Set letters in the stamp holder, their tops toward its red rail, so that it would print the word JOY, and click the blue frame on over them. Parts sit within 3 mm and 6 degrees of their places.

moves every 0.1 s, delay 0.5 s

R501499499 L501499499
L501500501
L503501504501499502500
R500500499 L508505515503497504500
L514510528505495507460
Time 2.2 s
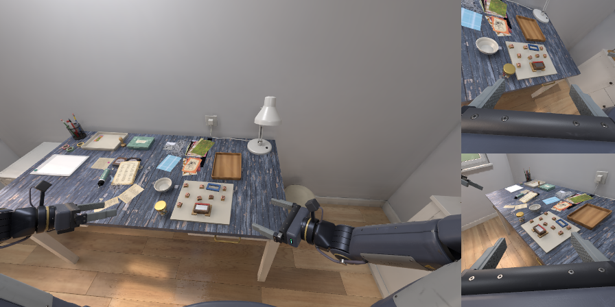C540 R527630333425533557562506578110e585540269 L403628335565552555576458450110e407544264

L518514537506493510460
L520517542505492511460
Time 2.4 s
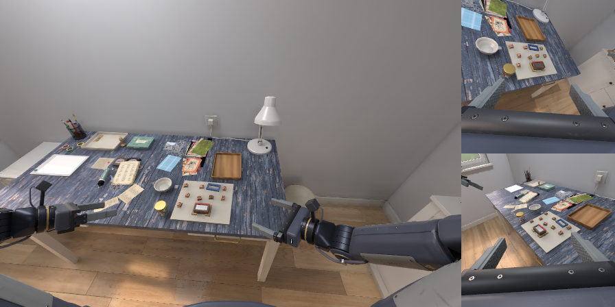C540 R527630333425533557562506578110e585540268 L403628336565552555576458450110e407545264

L521519545504492511460
L522520545503493511465
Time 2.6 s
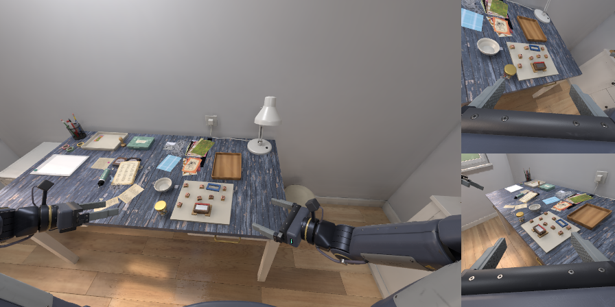C540 R527630333425533557562506578110e585540269 L404629339563553557578461451110e408544265

L521521544502493511500
L521523544500492510500
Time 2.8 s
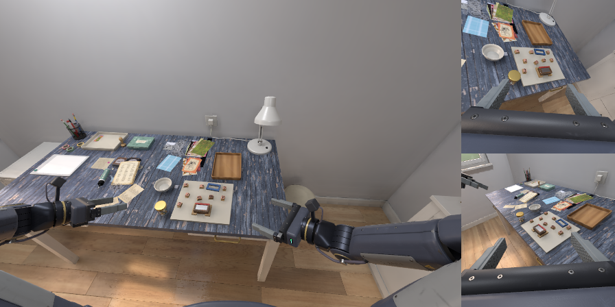C540 R527630333425534557562506578110e585540268 L408632347556555562583469453082e408545266

L522526545498492510500
L521528544497492509500
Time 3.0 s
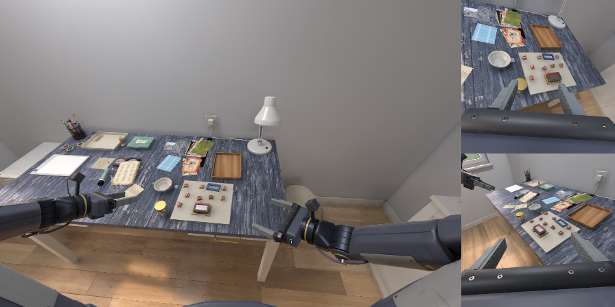C540 R527630333425534557562506578110e585540268 L414638360546557568588479458046e407546270

L520528539496492507500e486531534
L515524529495493505500e476538524
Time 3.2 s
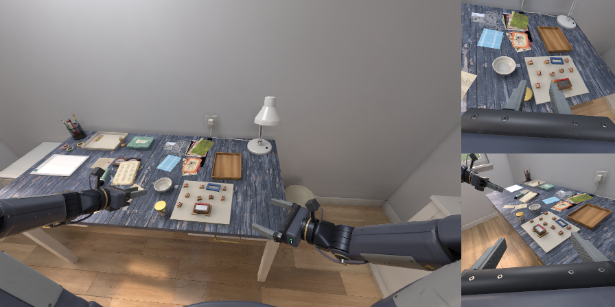C540 R527630333425534557562506578110e585540268 L417642367540559570591484461032e405548275

L511519524496494504500e478537520
L510519524496493503500e491532526
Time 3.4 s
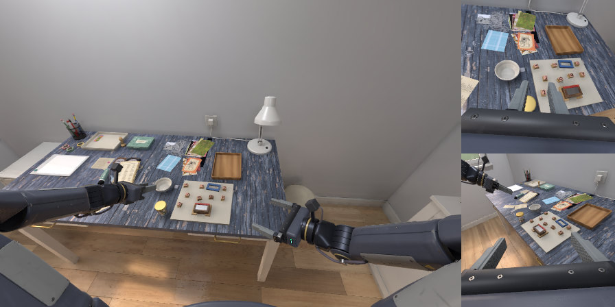C540 R527630333425534557562506578110e585540268 L423649379529564571594492468032e404552282

L514528531493491504500e510530540
L519539539489488504500e523537552
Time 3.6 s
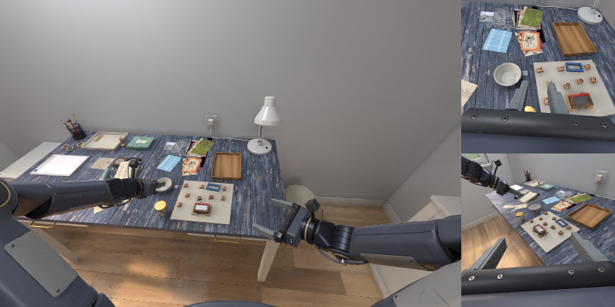C540 R527630333425534557562506578110e585540268 L427655387523568570596495474032e401559290

L520544538488486503500e529542552
L517541533488486502500
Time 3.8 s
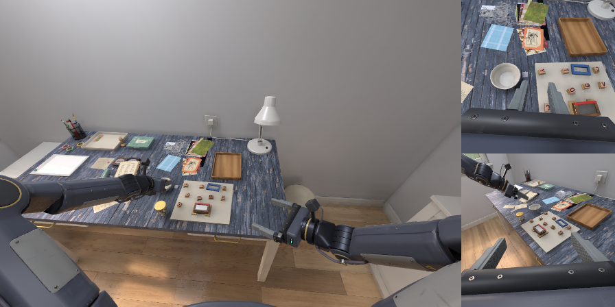C540 R527630333425533557562506578110e585540268 L430660392518571569598497478032e396567295

L512529521491490501500
L507517511495494500500
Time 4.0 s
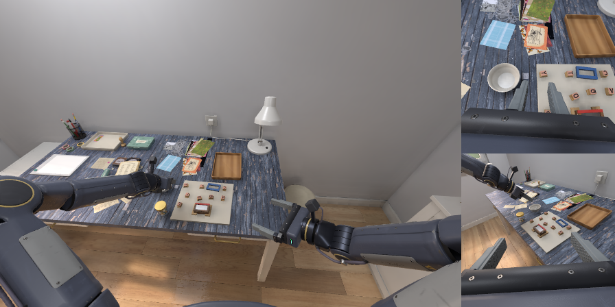C540 R527630333425534557562506578110e585540268 L433667400510576565599499486032e398573303

L502506504
L501501501500499501500
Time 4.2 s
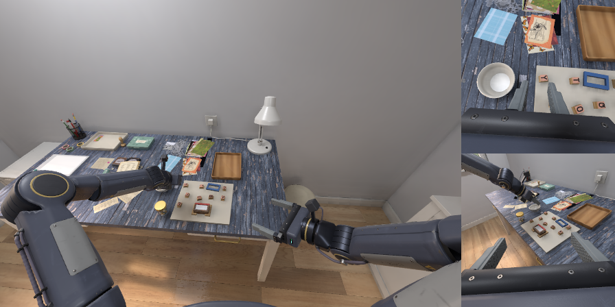C540 R527630333425534557562506578110e585540268 L437677408503582558600499496032e404583314

L500499499
hold
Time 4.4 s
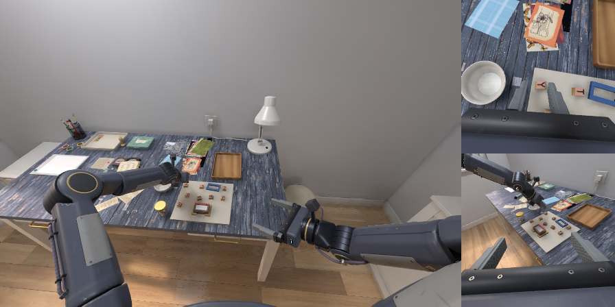C540 R527630333425534557562506578110e585540267 L439682412499585553600500502032e409590321

hold
hold
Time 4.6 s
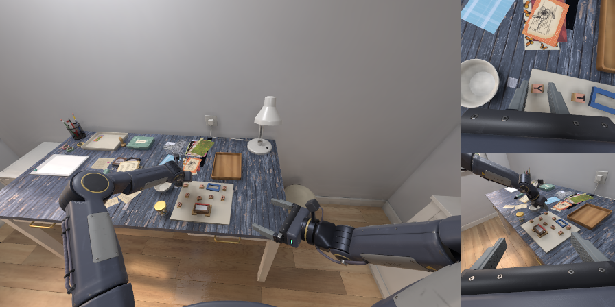C540 R527630333425533557562506578110e585540268 L440684413498585552600500504032e411592323

hold
L500498499
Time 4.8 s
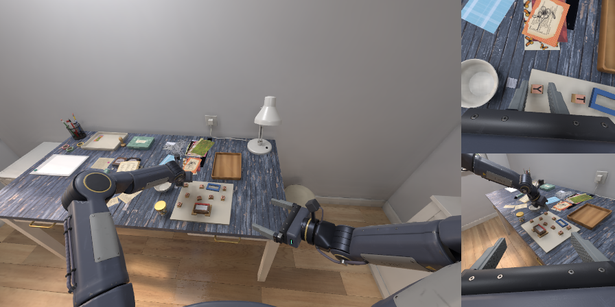C540 R527630333425533557562506578110e585540268 L440684413497585552600501505032e411592323

hold
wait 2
L500504499
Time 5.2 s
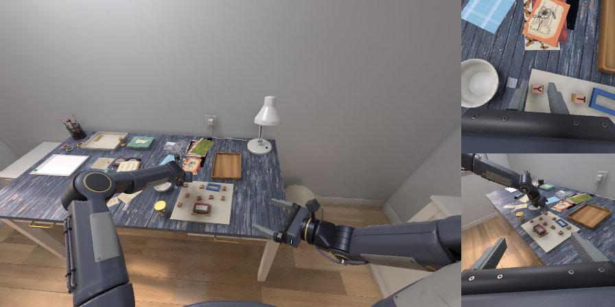C540 R527630333425533557562506578110e585540268 L440684413497585552600501505032e411592323

L500508499500499499500
L500511499
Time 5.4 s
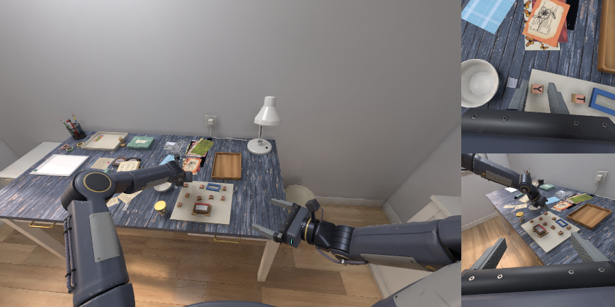C540 R527630333425533557562506578110e585540268 L440683413497585552600501505032e411592323

L500513499
L501511499
L500506499500499500468
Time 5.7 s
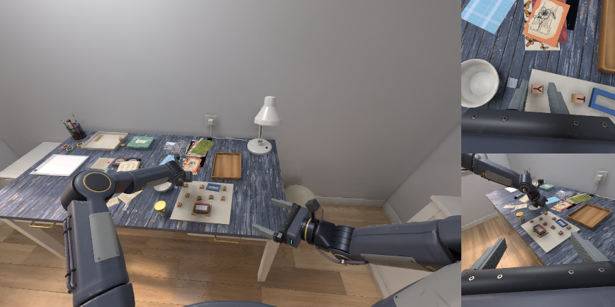C540 R527630333425533557562506578110e585540268 L440684413497585552600501505032e411592323

L500502499
hold
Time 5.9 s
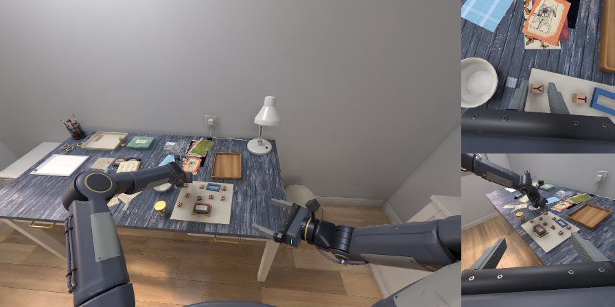C540 R527630333425533557562506578110e585540268 L440686413497585552600500506032e411594324

hold
hold
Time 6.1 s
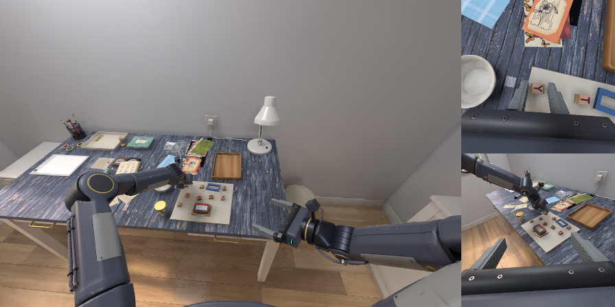C540 R527630333425533557562506578110e585540268 L440689413497586552600500506032e412595324

hold
L500498499
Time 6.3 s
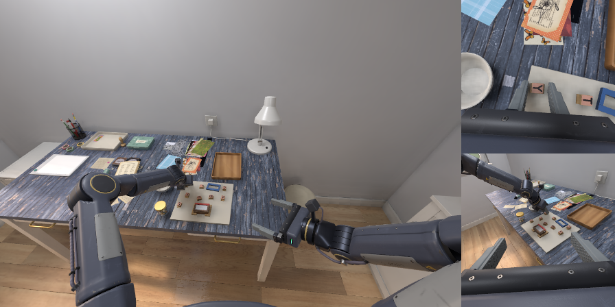C540 R527630333425533557562506578110e585540268 L440690413497586552600500506031e412596325

L501493496501497500500
L504486492501492500500
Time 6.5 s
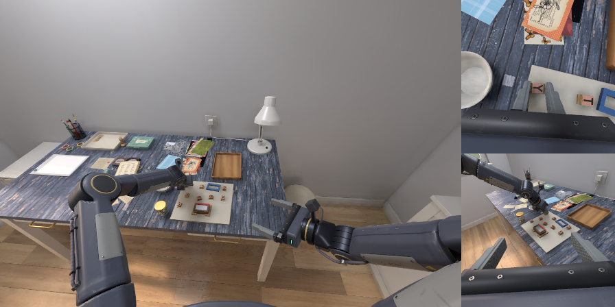C540 R527630333425533557562506578110e585540268 L440690413497586552600500506019e412596325

L511477482500482500500
L516473472499471500500
L519480466500463500500
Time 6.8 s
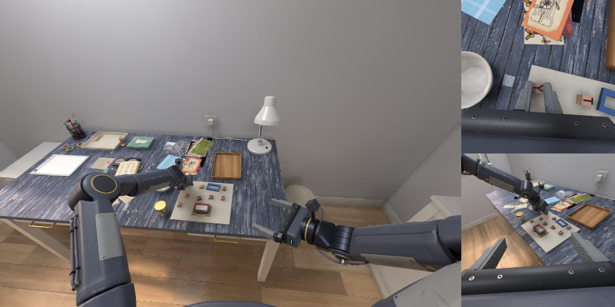C540 R527630333425533557562506578110e585540268 L440690413497586552600500506019e412596325

L521492462500459501500
L522498460499458501500
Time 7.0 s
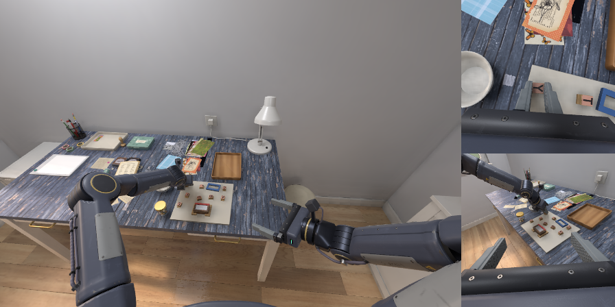C540 R527630333425533557562506578110e585540268 L440689412495585552600499510019e413592324

L521499461499459500500
L521500460499458500500
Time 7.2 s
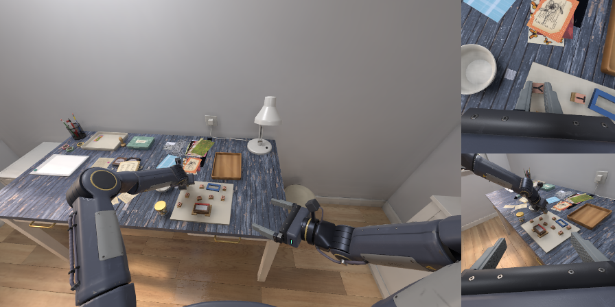C540 R527630333425533557562506578110e585540268 L443684407487585551597499526019e419585324

L521502461499459500500
L517503469499468501500
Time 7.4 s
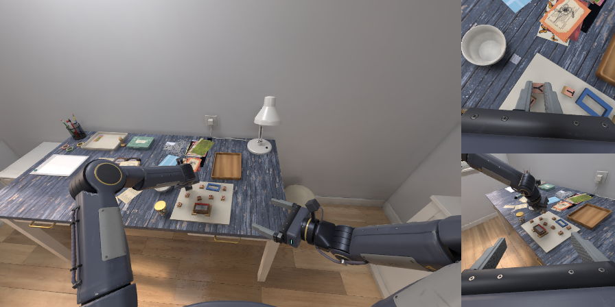C540 R527630333425533557562506578110e585540268 L447680400473585545585499553019e427581326

L512504478500477500500
L507504487500487500500
